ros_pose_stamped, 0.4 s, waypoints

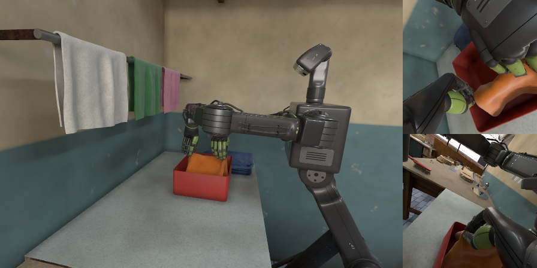R 374 27 189, -13 25 -96, 4 97 24, 0, tips 20 43 123, 20 57 126, 6 50 126, -13 47 121, -27 49 109. L 534 48 188, 11 27 -96, -18 95 25, 0, tips 15 -45 123, 23 -56 126, 6 -46 124, -13 -46 122, -28 -49 109. Base. Camera 198 921 487, 30 -93 -21, -95 -32 4
right_pose: {position: {x: 0.3738, y: 0.0274, z: 0.1892}, orientation: {x: -0.011, y: -0.990, z: -0.124, w: 0.068}}
right_gripper: {position: 0.0000}
right_thumb: {thumb_x: 0.0197, thumb_y: 0.0429, thumb_z: 0.1230}
right_index: {index_x: 0.0202, index_y: 0.0569, index_z: 0.1260}
right_middle: {middle_x: 0.0055, middle_y: 0.0496, middle_z: 0.1261}
right_ring: {ring_x: -0.0129, ring_y: 0.0474, ring_z: 0.1214}
right_little: {little_x: -0.0273, little_y: 0.0488, little_z: 0.1092}
left_pose: {position: {x: 0.5342, y: 0.0476, z: 0.1875}, orientation: {x: -0.083, y: 0.985, z: 0.132, w: 0.068}}
left_gripper: {position: 0.0000}
left_thumb: {thumb_x: 0.0153, thumb_y: -0.0449, thumb_z: 0.1234}
left_index: {index_x: 0.0233, index_y: -0.0558, index_z: 0.1263}
left_middle: {middle_x: 0.0056, middle_y: -0.0462, middle_z: 0.1236}
left_ring: {ring_x: -0.0128, ring_y: -0.0465, ring_z: 0.1217}
left_little: {little_x: -0.0278, little_y: -0.0492, little_z: 0.1093}
base: {forward: 0.0000, left: 0.0000, turn_left: 0.000}

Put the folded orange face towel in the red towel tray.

right_pose: {position: {x: 0.3758, y: 0.0079, z: 0.1224}, orientation: {x: -0.008, y: -0.983, z: -0.172, w: 0.067}}
right_thumb: {thumb_x: 0.0200, thumb_y: 0.0735, thumb_z: 0.1060}
right_index: {index_x: 0.0198, index_y: 0.0351, index_z: 0.1162}
right_middle: {middle_x: 0.0048, middle_y: 0.0377, middle_z: 0.1199}
right_ring: {ring_x: -0.0128, ring_y: 0.0479, ring_z: 0.1213}
right_little: {little_x: -0.0273, little_y: 0.0491, little_z: 0.1092}
left_pose: {position: {x: 0.5356, y: 0.0288, z: 0.1215}, orientation: {x: -0.079, y: 0.978, z: 0.179, w: 0.066}}
left_thumb: {thumb_x: 0.0201, thumb_y: -0.0775, thumb_z: 0.1046}
left_index: {index_x: 0.0191, index_y: -0.0335, index_z: 0.1161}
left_middle: {middle_x: 0.0052, middle_y: -0.0409, middle_z: 0.1203}
left_ring: {ring_x: -0.0128, ring_y: -0.0472, ring_z: 0.1217}
left_little: {little_x: -0.0277, little_y: -0.0495, little_z: 0.1093}
